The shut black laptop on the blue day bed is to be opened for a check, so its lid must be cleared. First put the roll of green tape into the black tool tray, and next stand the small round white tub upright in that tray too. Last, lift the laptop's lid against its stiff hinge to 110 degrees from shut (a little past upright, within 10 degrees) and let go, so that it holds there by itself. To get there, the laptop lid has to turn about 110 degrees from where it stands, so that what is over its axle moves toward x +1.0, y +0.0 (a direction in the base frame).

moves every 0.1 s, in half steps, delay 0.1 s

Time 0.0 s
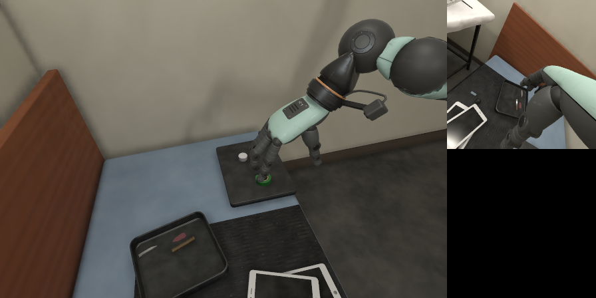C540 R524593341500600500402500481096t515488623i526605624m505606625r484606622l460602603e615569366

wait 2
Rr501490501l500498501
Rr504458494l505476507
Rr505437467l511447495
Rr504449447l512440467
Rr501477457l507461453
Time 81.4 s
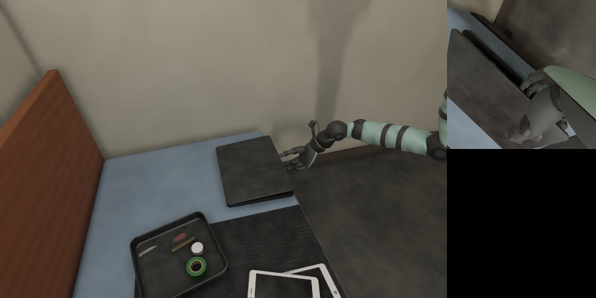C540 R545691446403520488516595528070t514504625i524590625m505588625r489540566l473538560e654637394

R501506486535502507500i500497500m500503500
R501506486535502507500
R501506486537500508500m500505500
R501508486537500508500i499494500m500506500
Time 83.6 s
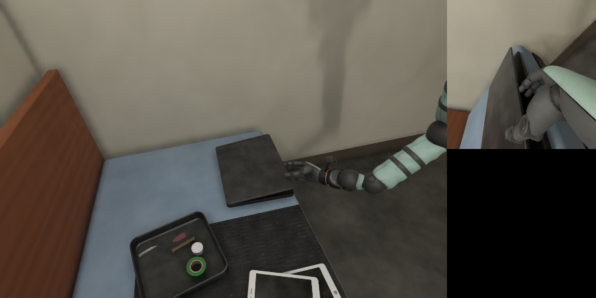C540 R547695439400509503506541591069t514504625i524588625m505588625r489540566l473538560e660636408

R495490508464500494500m500522498
R495490508462498495500i499486499
R496490509462498495500i499488500
R495490510464498494500i499490500
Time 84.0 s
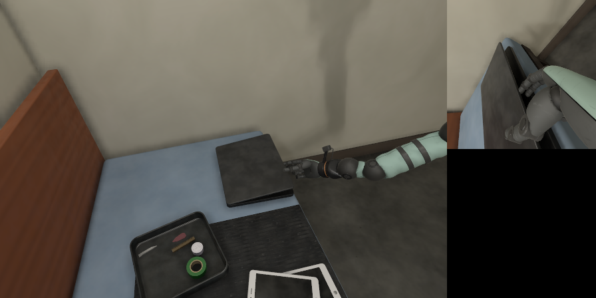C540 R547693441401513500508563577068t514504625i524583625m505591625r489540566l473538560e666635402

R495492510464498494500i499492500
R495492510462500495500i499494500
R493494511462500495500i500496501m500517499
R491494512464498494500i500497500m500515499
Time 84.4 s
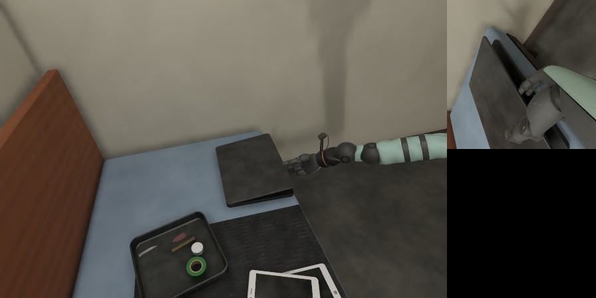C540 R546691443401517496511579560069t514504625i524582626m505593625r489540566l473538560e665635395

R489496513463498492500i500498500m500514499
R486498511464500494500i500499500m500512499
R484500508470500497500i500499500m500510499
R481504504478498499500i500501500m500508500
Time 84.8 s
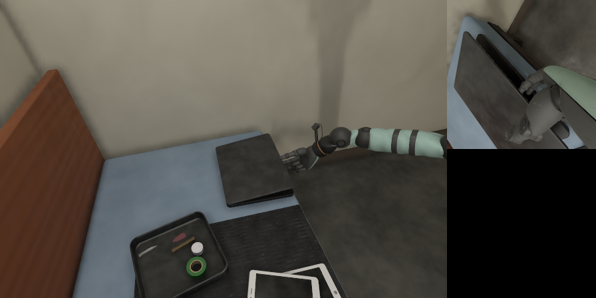C540 R545689446403520491516593534071t514504625i524584626m505596625r489540566l473538560e654636394

R482504497491498501500i500502500m500506500
R483506491504500502500i500503500m500506500
R488508484518500506500i500504500m500505500
R490510480528498511500m500505500
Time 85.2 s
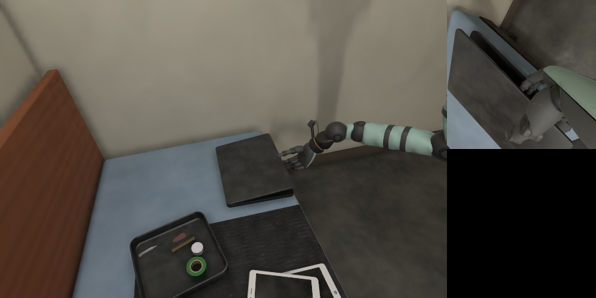C540 R543689446403522490518593531071t514504625i524586626m505594625r489540566l473538560e653637395

R492512479532498511500i500503500m500504501
R490514480534498510500
R489514481534498510500m500504501
R487514482535498512500i500500499m500505500
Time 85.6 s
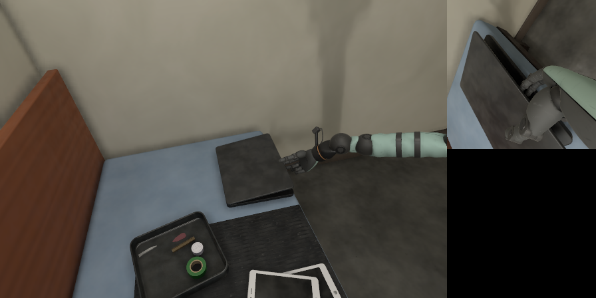C540 R544691443402520495514584553071t514504625i524589626m505591626r489540566l473538560e662635395

R488514484533498513500
R486514485532498511500
R486514485531498509500
R486514488530498510500
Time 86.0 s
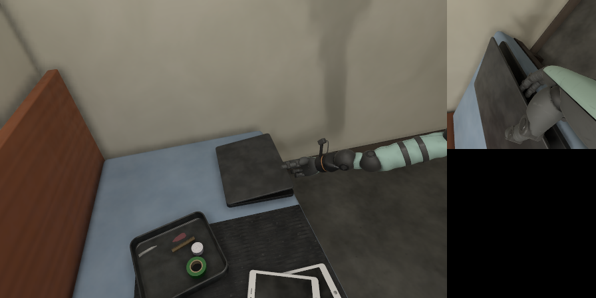C540 R545692441401516500511566574069t514504625i524589625m505588626r489540566l473538560e664635402

R486516488530498510500m500509500
R487516489529496508500
R488514491524496509500
R488512491519496507500i500499501m500509500
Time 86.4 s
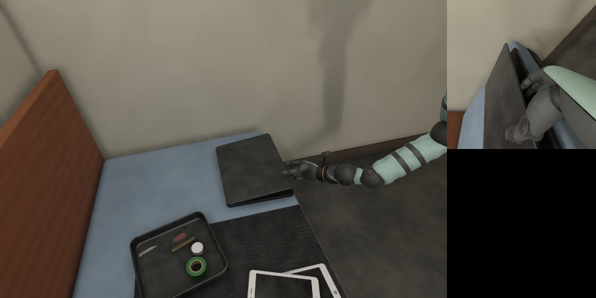C540 R545695438401511503508544589070t514504625i524590625m505588626r489540566l473538560e657637408

R487508494510496505500m500509500
R489506497i500497501
hold
Ri500496500
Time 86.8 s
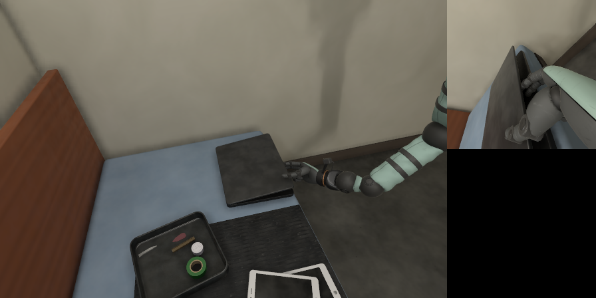C540 R545695437400509504507537593072t514504625i525592626m505590626r489540566l473538560e654637408

Ri500495500
hold
Ri500495500
hold
R488504500495498503500i500495500
R490498503484498500500
R495494508473498498500
R505494509474496499500
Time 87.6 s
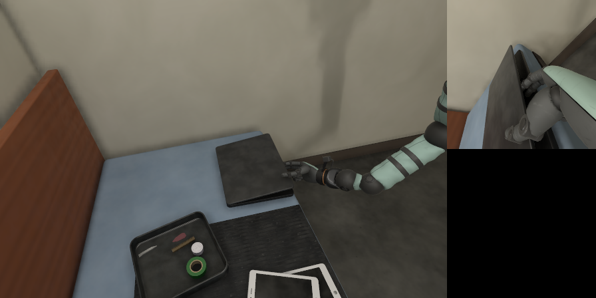C540 R545695438401510504508543590070t514504625i524589625m505590626r489540566l473538560e656637408

R516496507484498500500
R527500507m500507499
R538502509
R542502507501498502500m500502500
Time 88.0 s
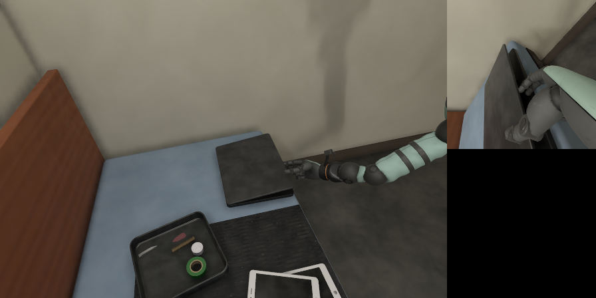C540 R550694440401511502507551586072t514504625i524586625m505596625r489540566l473538560e666635407

R540502504507498503500t501501500i500499500
R532504502511500503500t501503500m500495500
R523506500515500502500t500504500i500499500m500494500
R509506504519498500500t500504500i500498500m500491500
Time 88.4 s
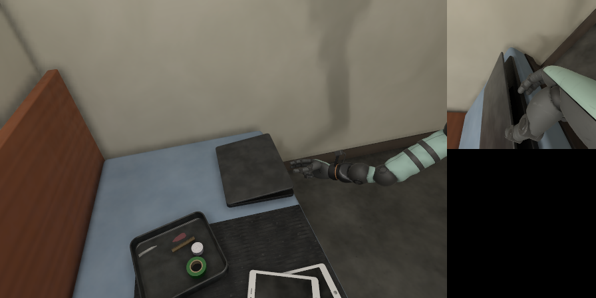C540 R557695440401510502506546589069t515506625i524585625m505594625r489540566l473538560e670634408

R496504509520498495500t500504500i500496500m500490500
R490504511519498493500t500504500i500496500m500495500
R492506510519496493500t500504500i500495500m500495500
R495506510518496491500t500504500i500495500m500495500
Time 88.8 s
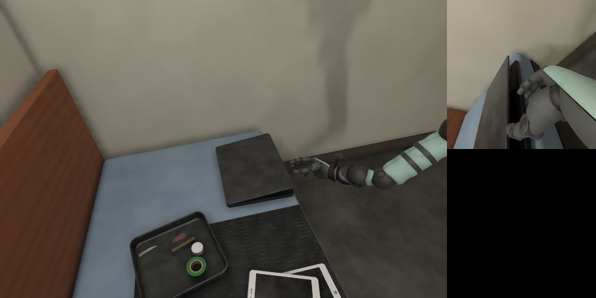C540 R556696442401514501505530595056t515511625i524581625m505584625r489540566l473538560e666635408

R495506510518496491500t500504500i500495500m500495500
R493506511519496493500t500504500i500495500m500495500
R493506511519496493500t500504500i500495500m500495500
R495504510519496493500t500504500i500495500m500495500
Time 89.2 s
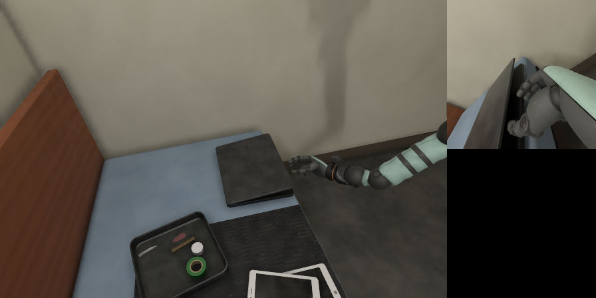C540 R555697445402520500503516599045t515516625i523574625m505577625r489540566l473538560e663636405

R497504511519496493500t500505500i500495500m500495500
R497506511518496491500t500504500i500495500m500495500
R496506509516496492500t500504500i500497500m500495500
R497502507510498497500t500505500m500496500
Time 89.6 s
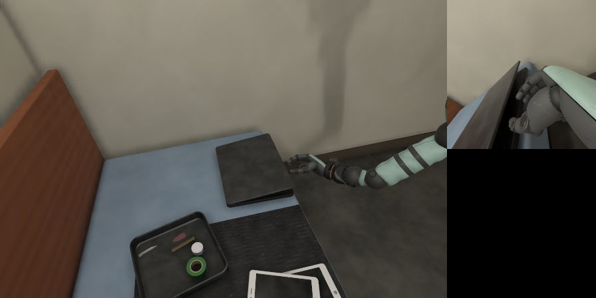C540 R554699447403525500501503600035t515520625i522569625m505572625r489540566l473538560e662636404

Rt500501500m500499500
Rt500507498i500496499m500497499r500500499l500500499
Rt500501500i500499500m500499500r500500499l500499500
Rt500504500i500498500m500497500r500501500
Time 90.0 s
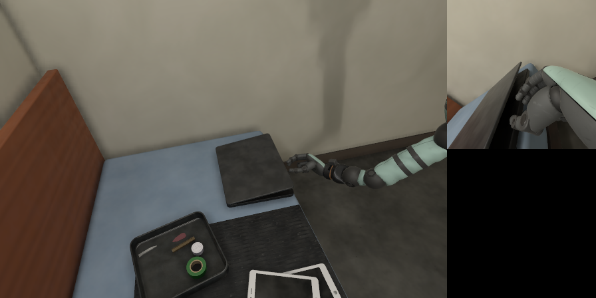C540 R554699447403526501501500600027t515525624i522567625m505568625r489540566l473538559e661636403

R497500499t500504500i500499500m500498500r500501500
Rt501517495i499492498m500492497r500500498l500500498
Rt500501500i500499500m500499500r500499500l500501500
Rt500504500i500498500m500498500l500501500
Rt501508498i500496499m500495499r500500498l500501498
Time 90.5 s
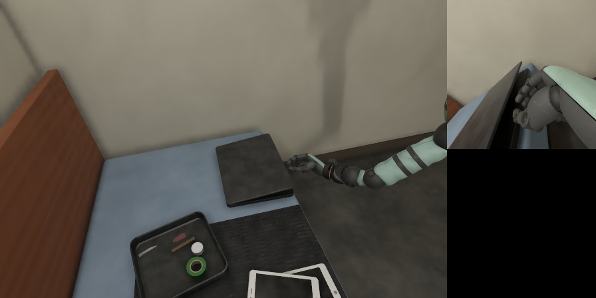C540 R553699447403526501501500600014t516534623i522563624m505563624r489540565l473537559e660636404

Rt500498501i500500501m500499501r500500501l500500501
Rt500501500i500499500m500499500r500500501l500500501
Rt500507498i500496499m500496499r500501499l500500499
Rt499498501i500499500m500499500r500500501l500500501
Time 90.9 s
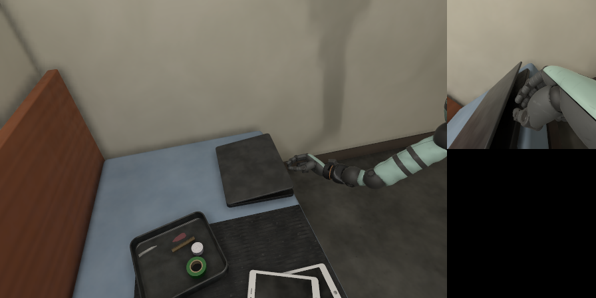C540 R554699447403526501501500600011t516535623i522561625m505561624r489540566l473538559e660636404

Rt500497501i500501501m500501501r500500501l500500501
R498500501t500504499i500498500m500498500r500500499l500500499
Rt500498501i500500501m500500501r500500501l500499500
Rt500503499i500498499m500498499r500500499l500500499
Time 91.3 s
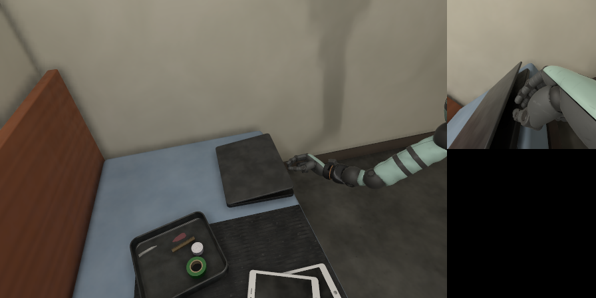C540 R553699447403526501501500600008t515537623i522560625m505560625r489540566l473538559e660636404

Rt501509497i500494498m500495498r500500498l500500498
Rt500497501i500499500m500499500r500500501l500500501
R499500498i500503501m500503501
Rt500500501i500501500m500500501r500500501l500500501
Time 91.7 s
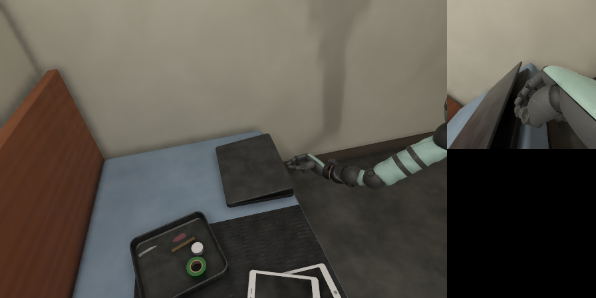C540 R553699447403526501501500600000t516543621i521556624m505556623r489540564l473538558e660636403

Rt500497501i500501501m500501501r500500501l500500501
Rt500501500r500500499
Rt501510497i500495499m500495498r500500498l500500499
Rt499499501i500499500m500499500r500501500l500501500
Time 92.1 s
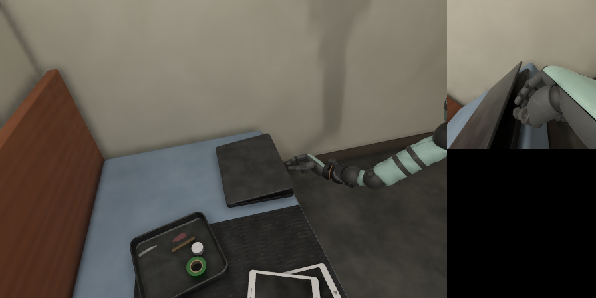C540 R553699447403526501501500600005t516538624i521558625m505558625r489540566l473537560e660636404

Rt500501500i500498500m500499500r500500501
Rt501507497i500494498m500496498r500500499l500500498
Rt500497501i500500501m500501501r500500501l500499500
Ri500502501
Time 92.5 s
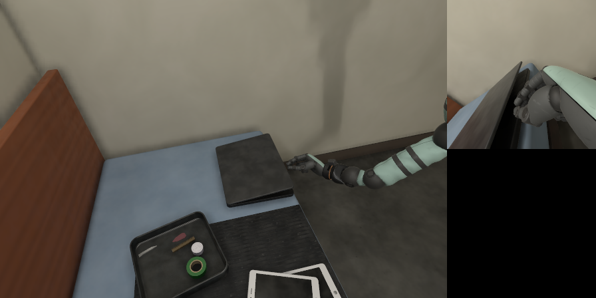C540 R553699447403526501501500600000t516543622i521554624m505553623r489540565l473538558e660636404

Rm500503502r500500501l500500501
hold
hold
R492500498
R482500497
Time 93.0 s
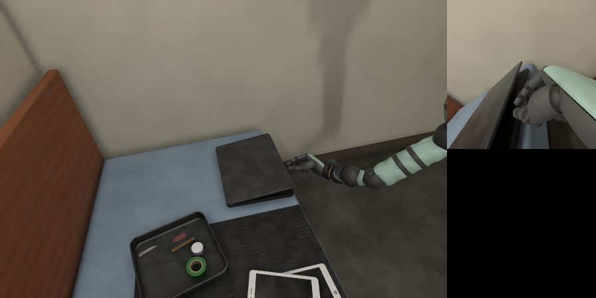C540 R553699447403526501501500600004t515538624i521557626m505556625r489540566l473538559e660636404

R476500496
R476502496
R479502496502500499500
R480500498504500500500
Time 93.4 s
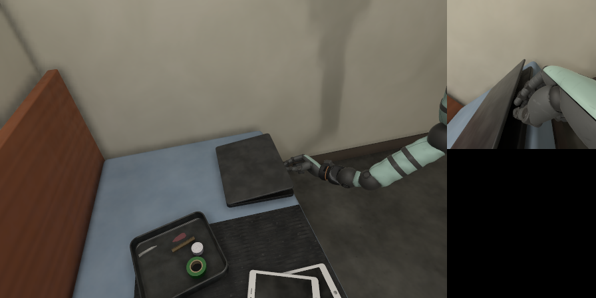C540 R548699446403525501501500600004t515537624i521557626m505556625r489540566l473538559e655637405

R485502498507498500500
R490502499509496499500
R495502499515496498500
R495504499520496498500
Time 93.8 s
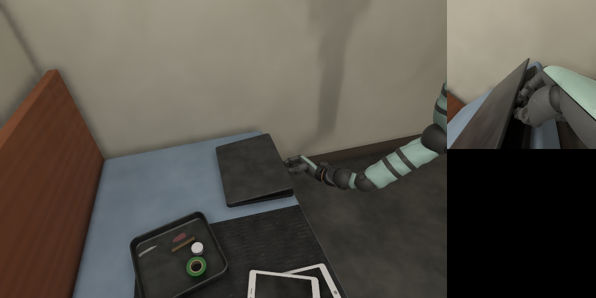C540 R546699446403526501499495600004t515537624i521557626m505556625r489540566l473538559e652637405

R495506499523494495500i500500499
R496508498525492494500t500499500m500502500
R495510499528490492500
R493510500529490490500i500501500m500503501
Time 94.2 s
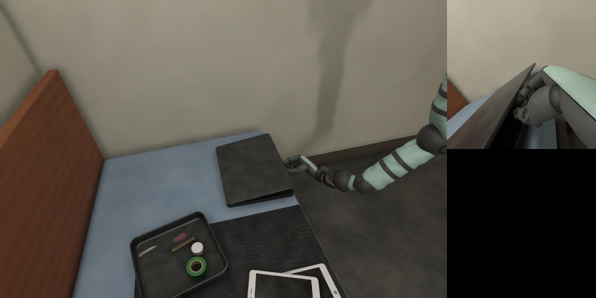C540 R546700446404528501494476597004t515537624i521557625m505556624r489540566l473538559e647638404

R493508497518494491500
hold
Rm500502502
hold
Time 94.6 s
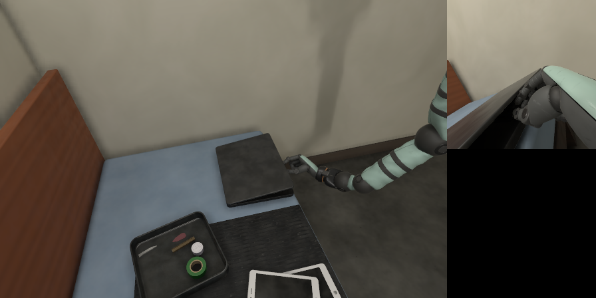C540 R546700446405531501490466593006t515537624i521557625m505557624r489540566l473538559e647638404

R490508499502498496500t500498500i500502501m500503502
R489508497512494493500m500504502
R487506498523492488500t500498500i500504501m500505502
R487504501526494484500t499495500i501506500m500507502
R484504500524498485500i501506501
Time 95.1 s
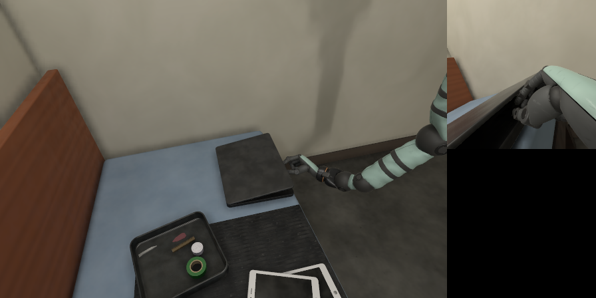C540 R546701446406535502485456589007t519537624i521557625m505561626r489540566l473538559e648638404

R483502499522502487500t494490501i501511501m500506501
R481502500521502485500m500502500
R479502501521500485500t490484502i501515501m500502499
R477502500521500485500t489483502i501514502m500498498
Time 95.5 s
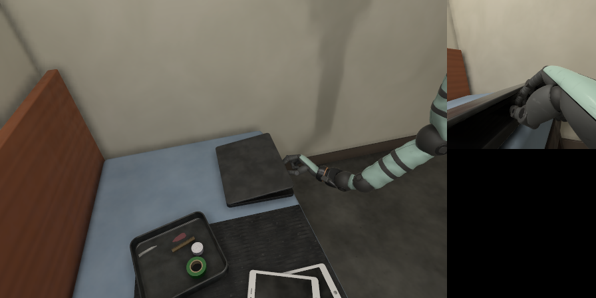C540 R547702447410543509481445581009t524538622i521558623m505566627r489540566l473538559e647638404

R475504501521500485500t487477503i502519503m500502499
R473504502520498483500t485476503i502519503m500501500
R471506502521498480500t482470502i502523502m500504500
R472508503521498480500t480470503i502520502m500501500
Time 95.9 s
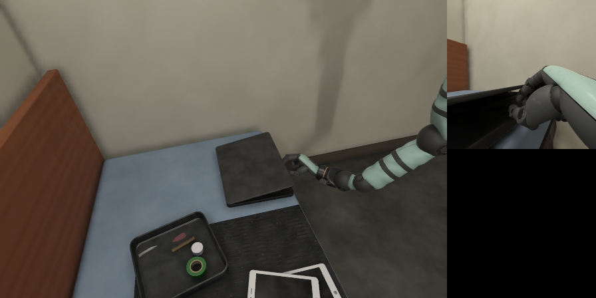C540 R547701447415550516476437574013t525538621i522564624m505567625r489540566l473538559e648638404

R470510504520496483500t478464502i502521501m500504500
R473510505519496486500t477457501i502521499m500506500
R473512505514498489500t475455500
hold
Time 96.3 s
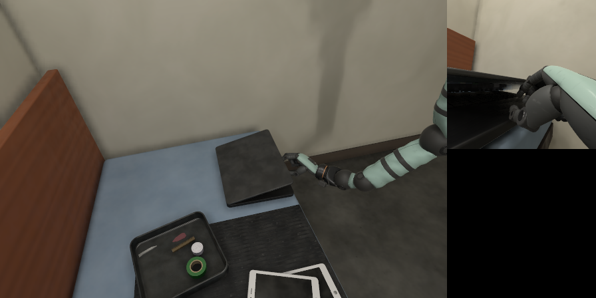C540 R546700447418553521471430565026t523534621i523578626m505573625r489540566l473538559e650638404

Rt482467502i501508500
Rt491480503i500498500
R477522509t494481503i500499500m500501500
R480514510t495489503i499493500m500498499r500500498l500500499
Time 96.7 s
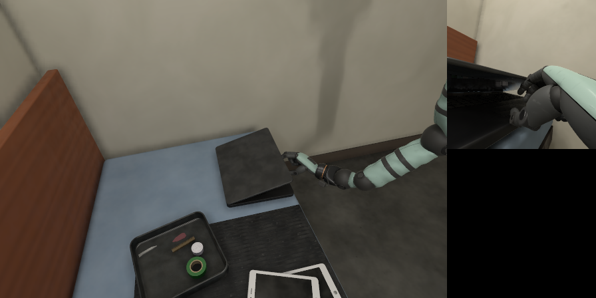C540 R545700447419555521470430565026t521536621i523580625m505575625r489540566l473538559e650638404

R485508509505500497500t495492502i499492499m500496498r500500497l500500498
R487504510506500499500t494488503i500495500m500499499r500500498
R491502508506498499500t494486503i500499500m500501500r500500501l500500501
R491502508t494480503i501507500m500506501r500500502
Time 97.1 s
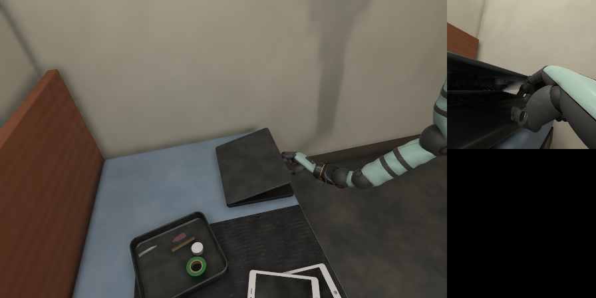C540 R544700448420555522469430564021t521536621i523571625m505572624r489540564l473538558e650638404

R491500508503498498500t494484503i500503500m500500501r500500502
R491500508505498497500t493477504i501508501m500502501
R489498509t491477503i501507501m500498500
R488496507t489471503i501513501m500503500
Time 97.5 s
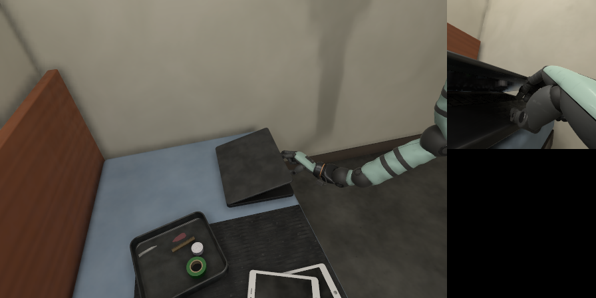C540 R544700448419555522468428561023t522534621i522568625m505575625r489540566l473538559e650638403

R488498507502498496500t488474502i501510500m500498500
R488498507504498495500t487469501i501515500m500502500
R488500507504498495500t486471501i501512500m500498500
R487500510504498495500t486467499i501516500m500502500
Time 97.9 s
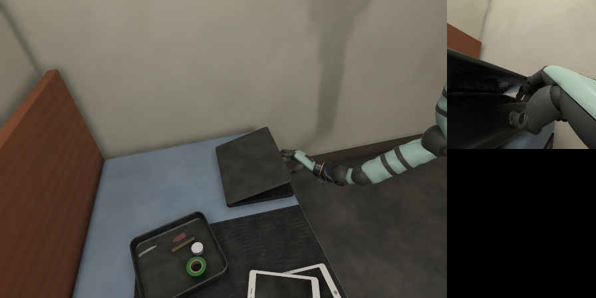C540 R544698449419554522467427560030t520528623i523571625m505575625r489540566l473538559e651638403

R487502510t486468499i501513500m500501500
R487504510503498493500t485465496i502517499m500504500
R487506510t485465496i502516499m500504500
R487506510504498495500t485460493i502519498m500507500
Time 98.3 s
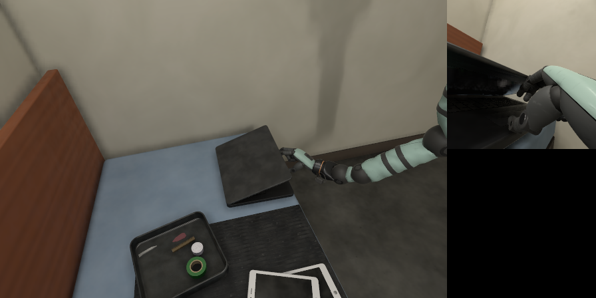C540 R543696449419554522467426559042t518521624i523577626m505577625r489540566l473538559e652637402

R489508509i502519497m500507500
R489510509506498494500t486462492i502521497m500508500
R489512509t487466492i502519496m500507500
R489510509504498495500t487464491i502519496m500508500
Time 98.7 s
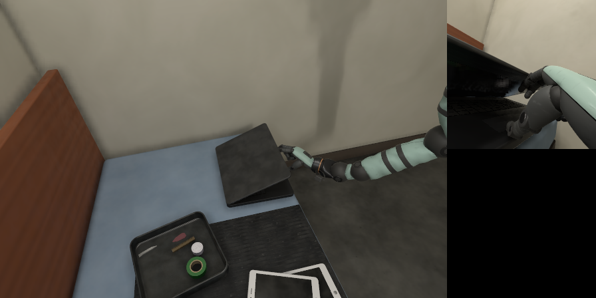C540 R542695450419554522465426557060t516513625i524590625m505585625r489540566l473538559e652637401

R489510509504498495500t487467492i502516496
R487510510505498497500t488468493i502517496m500507500
R487510510505498497500t488465491i502517495m500508500
R487510510505500497500t489462490i502518494m500510500
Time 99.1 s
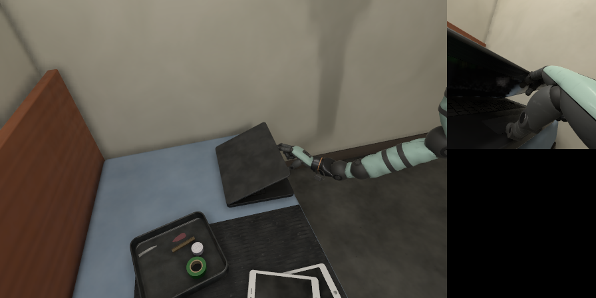C540 R541694450419555521464425556074t516511625i526604624m505595625r489540566l473538559e652637401

Rt490460488i502515493m500510500
Ri502514493
Rt491461487i502515493m500503500
Rt491461486
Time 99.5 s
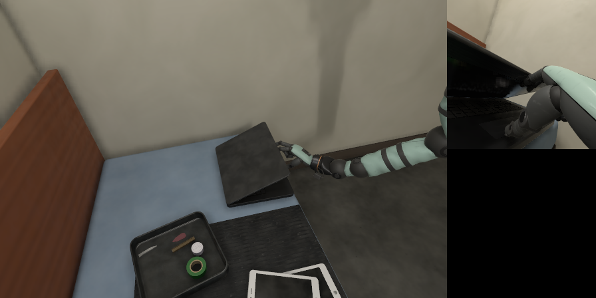C540 R541693451420556521463425556081t516508627i526603625m505605626r489540566l473538559e652637401

Rt491460486
Ri502516492
Rt491459485m500502499
hold
Rt491458485i502517492
Rt491457484
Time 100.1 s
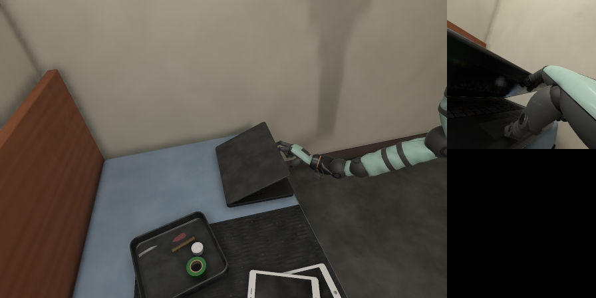C540 R541693452420556522463425556083t517507626i526604625m505605625r489540566l473538559e652637401

Rt491456483i502517491m500503499
Rt491455482m500503500
Rt491454481i502518491m500504500
Rt491454480i502518491
Rt492453479
Ri502519490
